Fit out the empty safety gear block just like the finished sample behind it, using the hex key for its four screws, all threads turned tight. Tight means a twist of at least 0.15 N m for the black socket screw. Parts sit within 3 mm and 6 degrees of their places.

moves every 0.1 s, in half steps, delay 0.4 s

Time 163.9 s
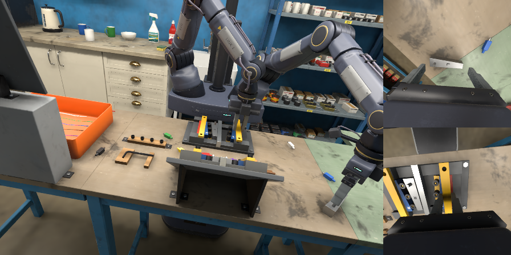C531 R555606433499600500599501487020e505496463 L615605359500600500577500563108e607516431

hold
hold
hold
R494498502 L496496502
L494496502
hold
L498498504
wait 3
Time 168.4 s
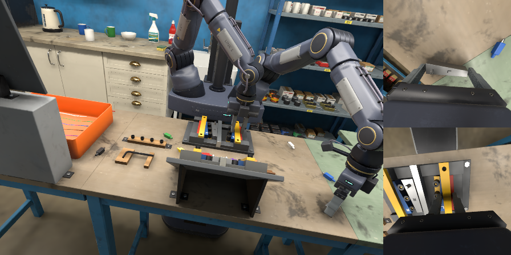C531 R555608433500600500599500486027e505496462 L615615358501600500576500565100e607521428

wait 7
R498490502 L498488502
R496480504 L498474502
R486464506 L498448502
R468456512500502500540 L498432504
R434464520500506500540 L490426510500506500500
R404480529500508500540 L480436520500516500500
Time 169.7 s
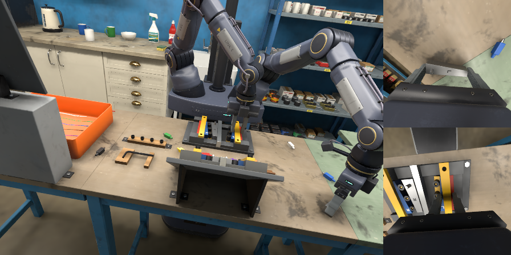C531 R555607432500600500599500486027e504495463 L615615358500600500576499565100e607520428

R384492533500508500540 L462456538500534500500
R374496535500510500540 L448476556500550500500
R370498537500510502536 L436488566500560500500
R374500537500510502500 L432492570500560500500
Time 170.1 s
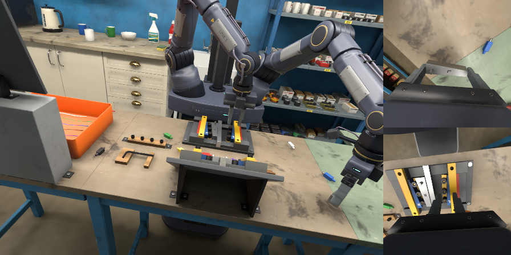C531 R548600435500600500599500484027e497491468 L614604359500600500577499564100e607515432

R374500537500510500500 L432494572500562500500
R370500537500510500500 L430494574500566502500
R374498537502510502500 L432494572500564502500
R374498535502510502500 L432496572500562500500
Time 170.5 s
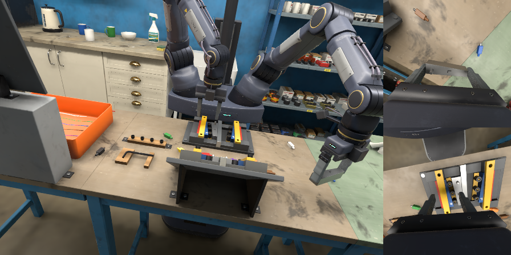C531 R518599442500600499597500477067e477484483 L602598371501600500596499529100e606502442

R372500535500510502500 L432494572500564500500
R372500537500510502500 L432494572502564500500
R372498535500510502500 L432496572502564500500
R372498535500510502500 L432496572500564500500
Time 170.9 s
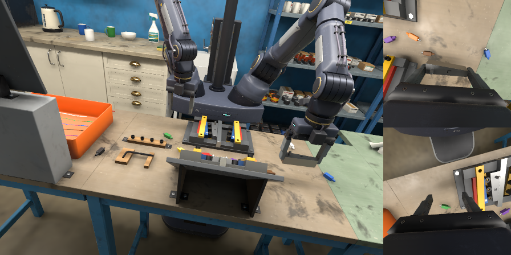C531 R491599450500600500595500469074e464483499 L588598387500600499598500481100e606495451

R372498535500510502500 L434494572500564500500
R374498533500510502500 L434494572500562500500
R372498533500512502500 L432496572500562502500
R368500535500512502500 L432496572502564502500
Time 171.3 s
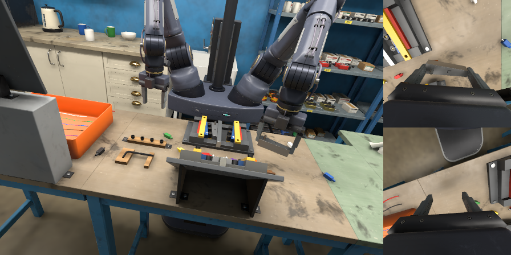C531 R463599458501600500592499462074e461482512 L573598402500600500577500437100e605491456

R368500535500510502500 L434496572502564500500
R370498535500510502500 L434498572500564500500
R370498533500510502500 L440500564500556500500
R370498531500510502500 L452506554500546500500
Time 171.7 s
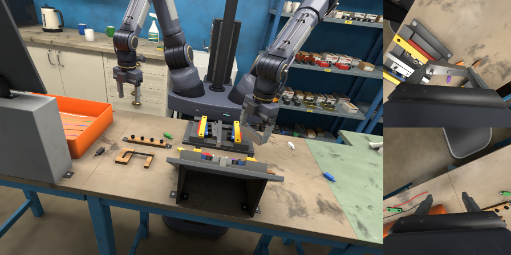C531 R436599465501600500589499454074e460483512 L559597417500600499540499408100e602489459

R376500515502510500500 L470514534502528500500
R382502499500510500500 L488520518502514500500
R404510487500508502500 L498516506
R426518482500506502500 L502510502
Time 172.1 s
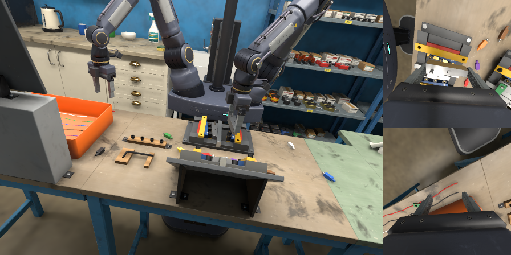C531 R412599471500600499586499449074e455485506 L546598430500600499500499400100e599488459

R460526488 L504502500
R486530496
R500524498
R502514500 L502496502
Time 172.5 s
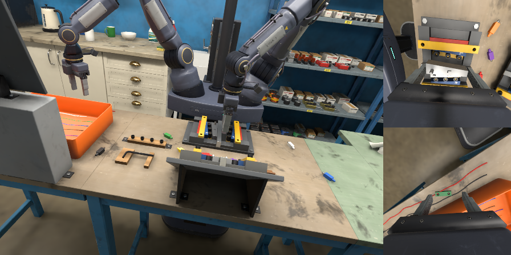C531 R387600472501600500582499443074e444494496 L542602435500600500486500401100e595490456

hold
R502500502
hold
hold
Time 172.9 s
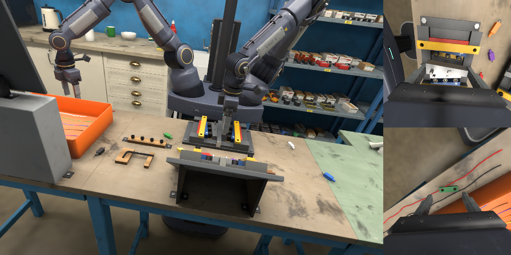C531 R381607470501600500581500442074e438499491 L542603435500600500486500401100e595490456

hold
hold
hold
R506496502 L506498502
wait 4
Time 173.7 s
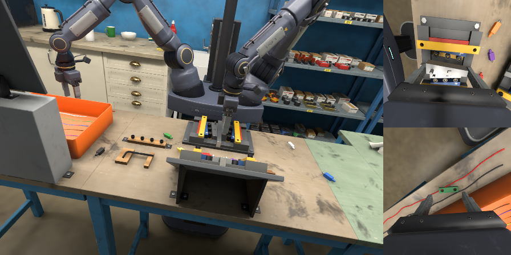C531 R381607470500600500581500442074e438499491 L542603434500600500486500401100e595490456

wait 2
L504500502
L504504502500502502500
L502506502
L502508502
L504506502
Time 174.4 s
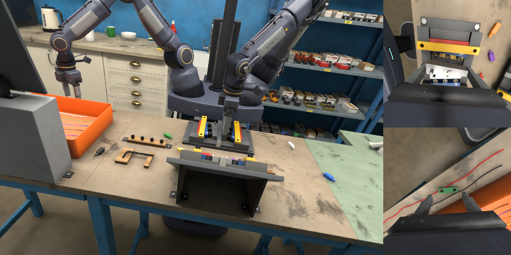C531 R381607470500600500581500442074e439499491 L542603434500600500486500401100e595490456

hold
L506498502498500500500
L504502502
L502506502
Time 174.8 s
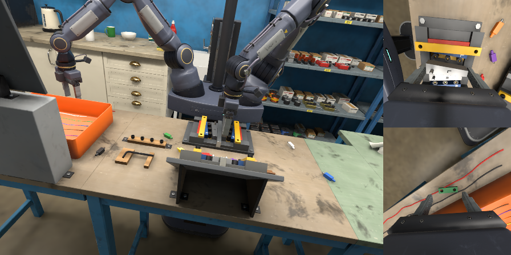C531 R381607470500600500581500442074e439499491 L543605434499600500486500401100e594491454

L502508502
L502506502
L502506502
L502506502
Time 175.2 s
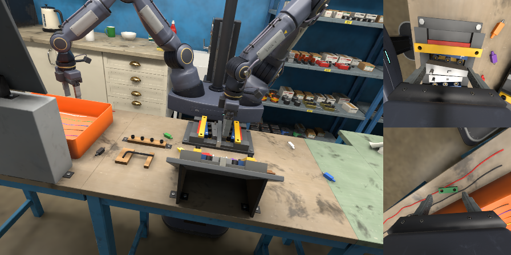C531 R381607470500600500581500442074e439499491 L543606435500600500485500401100e594491454

L502508502
L502508502
L502506502
L502506502
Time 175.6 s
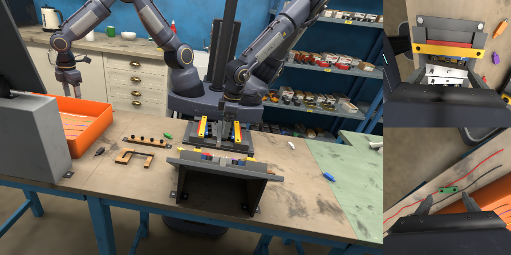C531 R381607470500600500581500442074e439499491 L543609435500600500486500401100e592492453

L504506502
L502504502
L502500502
hold
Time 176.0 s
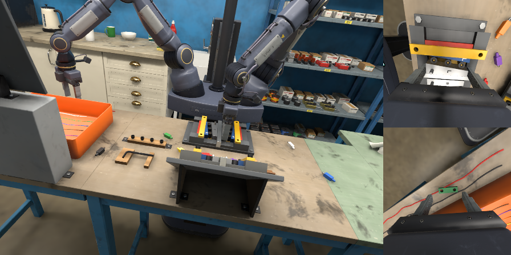C531 R381607470500600500581500442074e439499491 L543611434499600500486500401100e591492452

hold
R504512500 L502500500500500500510
R506528498 L502500500500500500508
R506538498
R504540500
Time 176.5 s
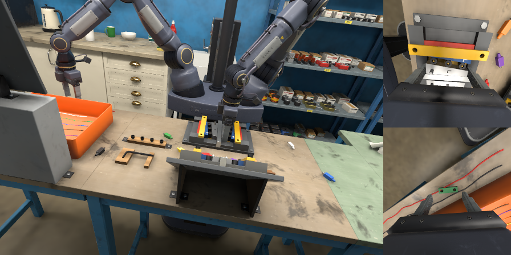C531 R381607470500600500581500442074e439499491 L543612435500600500486500401100e591493451

R502534500
R502526502
R502512502
hold
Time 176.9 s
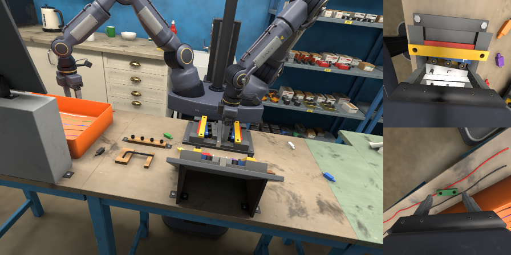C531 R382613469500600500581500442074e437501489 L543612435500600500486500401102e590493451

hold
R502496502500500502460
R502496502500500502460
R502498502500500500460
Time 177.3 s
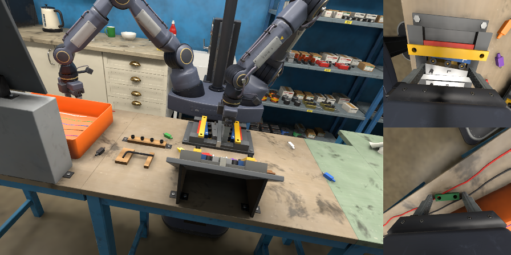C531 R382619469500600500581500442074e434504488 L543612434500600500486500401108e590493450

hold
R502498502500500500460 L502500502
R502496502500500500490
R502496502500500500490
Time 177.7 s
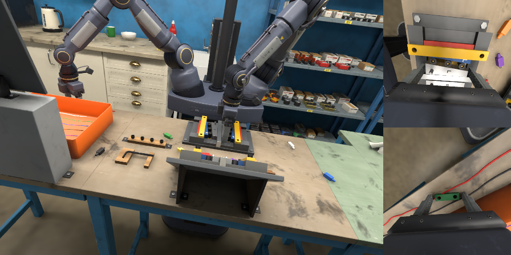C531 R382619469500600500581500442074e435504488 L543612434500600500486500401108e590493450

R502498502500500500490
hold
hold
hold
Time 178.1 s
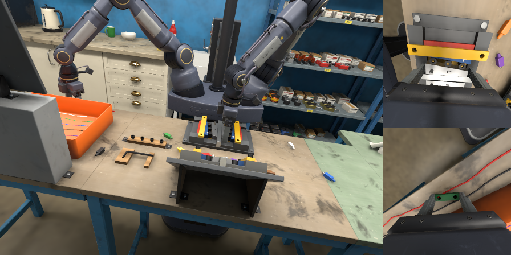C531 R382619469500600500581500442060e434504488 L543613434500600500486500401108e590493450

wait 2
R502488500 L502490502
R502474500 L502476502
R502454502 L504458502
R504438502 L508448502
R508430500 L530448498
R516432500500498500500 L554458494
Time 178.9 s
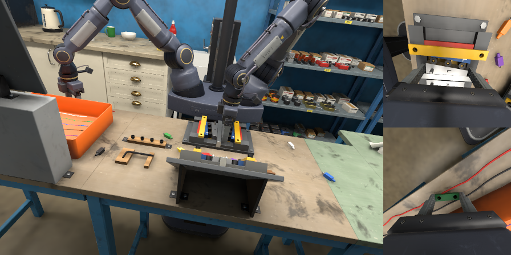C531 R382617469500600500581500442060e435504488 L543611434500600500485500401108e591493451

R542448494500496500500 L584474489
R572464490500494500500 L610486487
R602482485500492500500 L622492485
R622492483500490500500 L626494485
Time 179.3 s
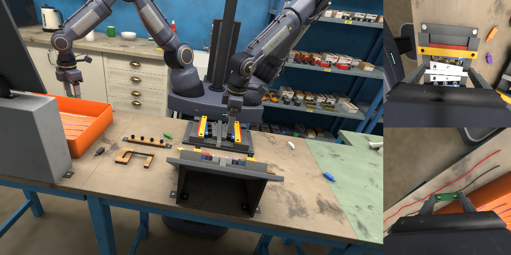C531 R383603469500600500582500442060e441496493 L549600434500600500486500401108e601488460

R630496481500488500500 L626494485
R626496481500490498500 L622494485
R626498481500490498500 L618494485
R626498481500490500500 L606496487
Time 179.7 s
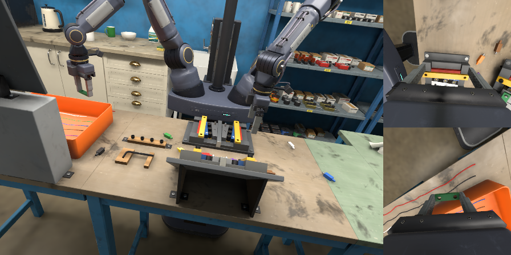C531 R404599466499600500585501447060e452488500 L574598430499600500486500401108e614486471

R628498481498488500500 L580496491
R626498481498488498500 L548496496
R626498481500490498500 L524498498
R626498481500490498500
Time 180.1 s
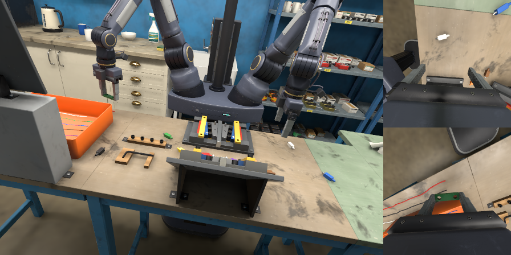C531 R427598462499600500588501453060e458484506 L596597427499600500486500401108e619485479

R626498481500490498500
R628498481500490498500
R626498481500490498500
R628498481500490498500
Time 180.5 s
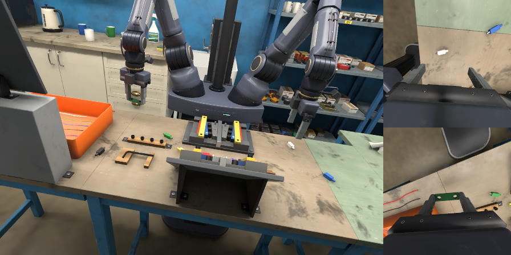C531 R458598457499600500592501461060e461482511 L605597426499600500486500401108e621485481

R630498481500488498500
R626498481500488498500
R626498479500490498500
R626498479500490498500
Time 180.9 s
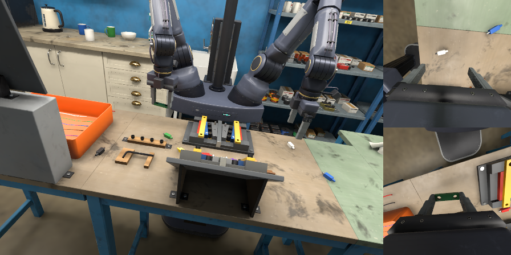C531 R482598453499600500595501468060e463482505 L605597426500600500486500401108e621485481

R628498481500490498500
R624500481500490498500
R610504483500492498500
R588508485500494498500
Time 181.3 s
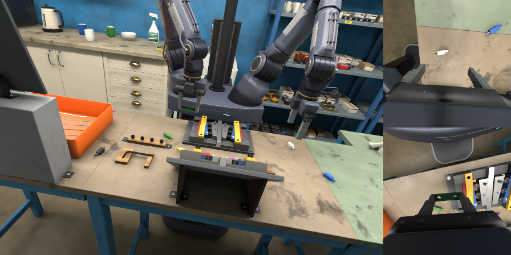C531 R513598448499600500597501477060e475483488 L605597426500600500486500401108e621485481

R556516490500496498500
R524522496500498498500
R506520500
R500514502
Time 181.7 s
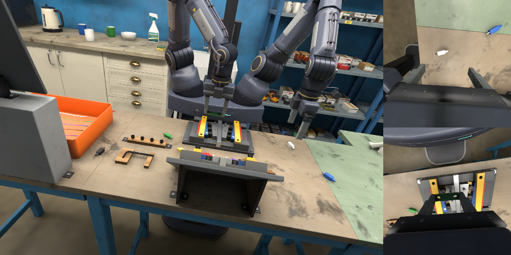C531 R534598445499600500598501483060e487485479 L605597426500600500486500401108e621485481

hold
hold
hold
hold
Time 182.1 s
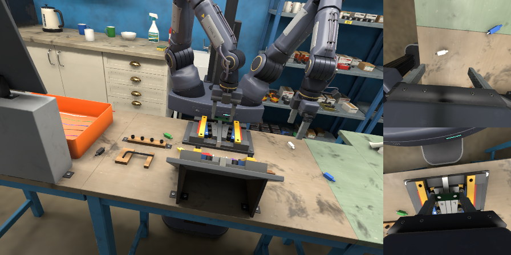C531 R540603444500600500599500484060e494487473 L605597426500600500486500401108e621485481

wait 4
R498500502
R496500502 L496498502
L494498502
hold
L498498504
hold
hold
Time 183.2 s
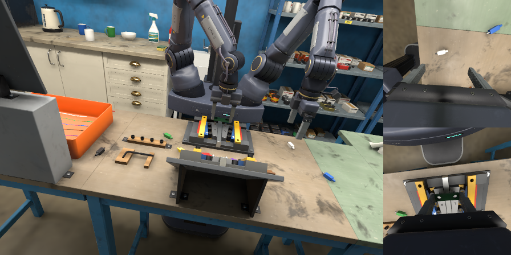C531 R539603444500600500599500484060e494488473 L605597426500600500486500401108e621485481

R498500502
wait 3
R498498502498500500500
R498500502494498500500
R500504500494498500500
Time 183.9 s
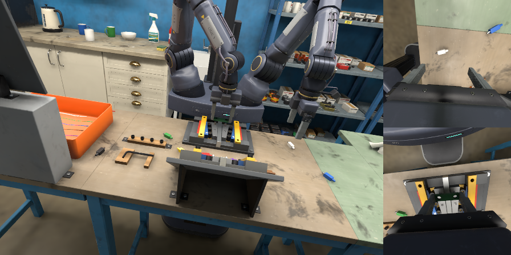C531 R539603444500600500599500484060e494488473 L605597426500600500486500401108e621485482

R500506500496500500500
R498508502
R498508502
R498510502
R500510502
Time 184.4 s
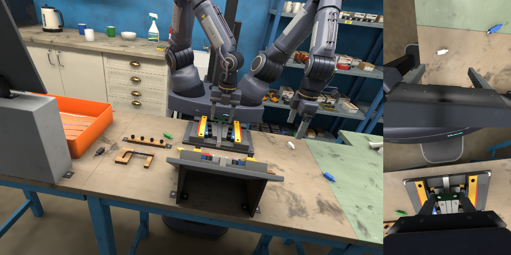C531 R539604444500600497599500485060e495487474 L605597426500600500486500401108e621485482

R498508502
R498508502
R498508502
R498508502
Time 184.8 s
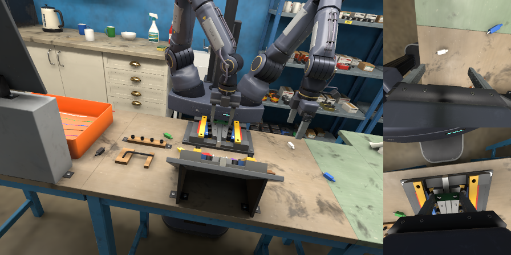C531 R539606444500600497599500484060e497488473 L605597426500600500486500401108e621485482

R498506502
hold
hold
R498498502
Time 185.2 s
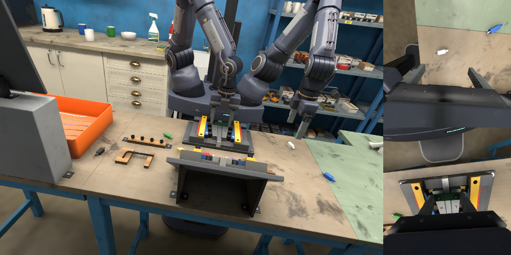C531 R539608444500600497599500485060e497489472 L605597426500600500486500401108e621485482

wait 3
R498500502500500500510
R498500502500500500507
hold
hold
R500496502
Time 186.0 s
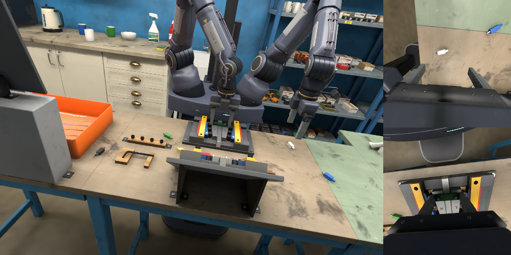C531 R539609444500600497599500485060e498489471 L605597426500600500486500401108e621485482

R500492502
R498484502
R498474502
R498468502
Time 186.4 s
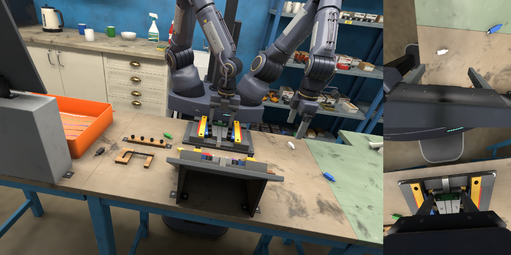C531 R539609444500600497599500485067e498489471 L605597426500600500486500401108e621485482

R498474502
R498482502
R500492502
hold
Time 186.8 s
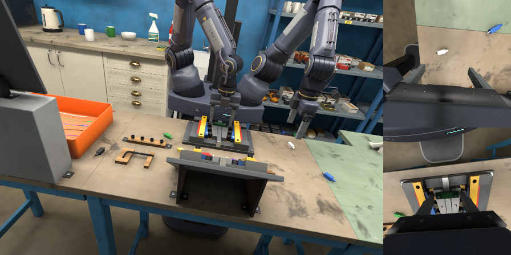C531 R539605444500600497599500484067e495487474 L605597426500600500486500401108e621485482

hold
hold
B494500500
B480500500
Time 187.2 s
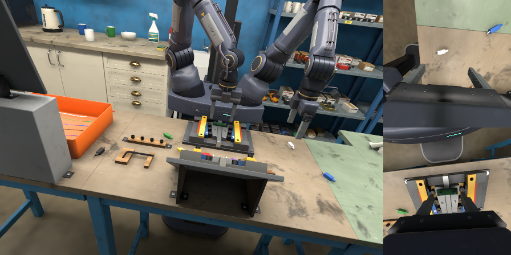C531 R539602444500600497599500484067e494486475 L605597426500600500486500401108e621485482

B465500500
L500494510 B456500500
B457500500
B466500500
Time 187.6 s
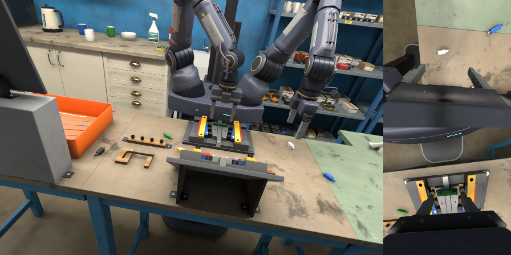C531 R539602445500600497599500484067e494486476 L605597427500600500486500401108e621485482

R496502494500500500500 B482500500
hold
hold
hold
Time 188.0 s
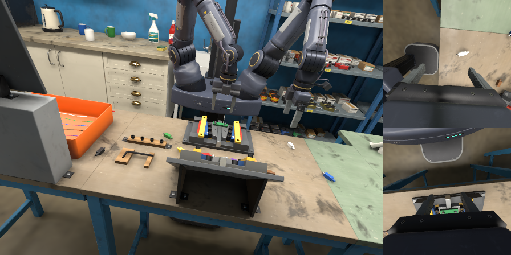C531 R542601464500600496599500485067e496486493 L608596446500600500486500401108e623485500

R500498504
hold
hold
hold
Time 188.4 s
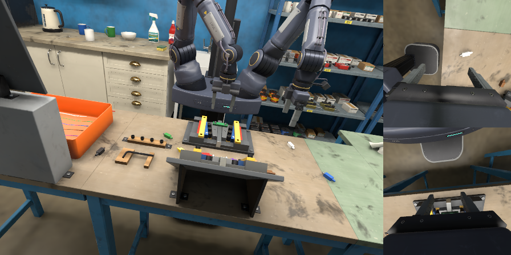C531 R542602465500600496599500485067e497486497 L608597447500600500486500401108e624485503

R492494496500488500460
R482488488500474500460
R458486468500450500460
R434488446502428500500
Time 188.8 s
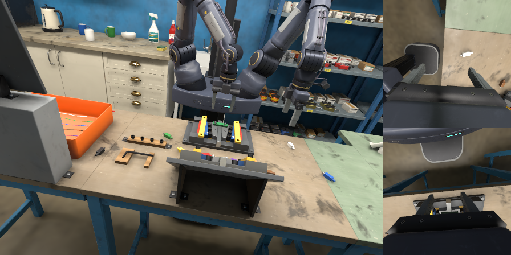C531 R542602466500600496599500485067e497486497 L608597448500600500486500401108e624485503

R416492431502414500500
R405498421500408500471
R399500419500404502500
R397500417500404502500
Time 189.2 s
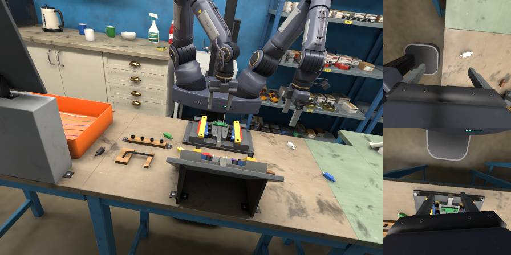C531 R536600460501600497599500513062e492487497 L608597448499600500486500401108e624485503

R399498417500404502500
R401498419500404502500
R399500417500402502500
R403502421500406502500
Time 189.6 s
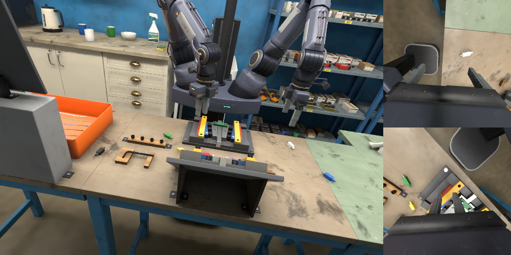C531 R513599440502600499562500578025e471494490 L608597448500600500486500401108e624485504

R418510431498416502500
R438518448498432502500
R466526472498458502500
R486528490498480500500
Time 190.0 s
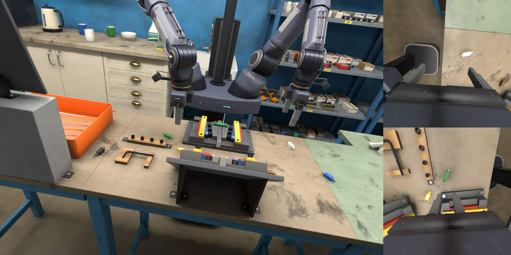C531 R494599425501600501506499600025e462501486 L608596448500600500486500401108e624485504

R498522498498492500500
R500514502
hold
hold
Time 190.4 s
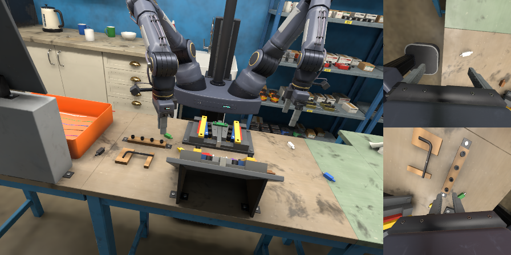C531 R483604415500600501464499593025e456511480 L608596448500600500486500401108e624485504

hold
hold
hold
hold
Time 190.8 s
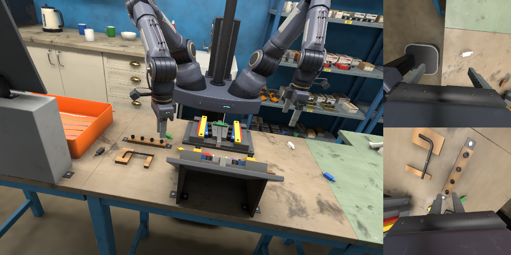C531 R483607415500600500462500593025e455512479 L608596448500600500486500401108e624485504

hold
R502498502
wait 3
R502510502
R504520502
R502530502
R500532502
